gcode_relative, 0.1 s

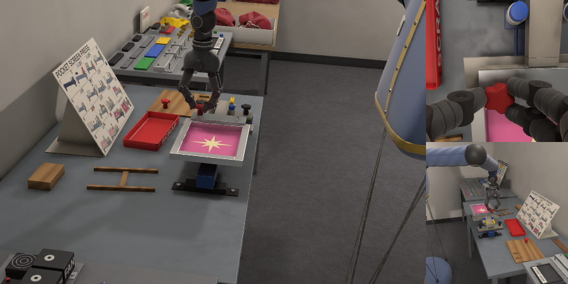R 665 -294 165, 0 0 -100, -99 12 0, 19, tips 0 -22 176, 15 19 178, -15 19 178. Base. Camera 487 1346 801, 7 -90 -42, -99 -10 5

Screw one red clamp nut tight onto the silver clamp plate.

G91 G1 X0.1 Y-1.0 Z0.0 A0.1 B0.0 C-10.5 S3.8
